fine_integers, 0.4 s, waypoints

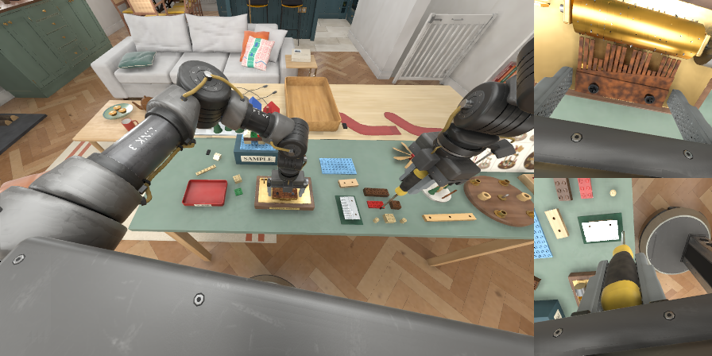R 431 -300 297, 0 0 -100, -96 -29 0, 29. L 487 5 67, 0 0 -100, 14 -99 0, 110. Base. Head 10 54. Camera 122 12 670, 57 10 -81, 17 -98 0
43106,-30025,29663,-25187,18711,-6,2880,48731,457,6702,31314,2258,6,10971,0,0,0,1747,9495

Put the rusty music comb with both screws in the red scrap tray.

43116,-30013,29679,-25186,18712,-6,5,48768,430,6847,31311,2266,13,8955,0,-2,0,1719,9490
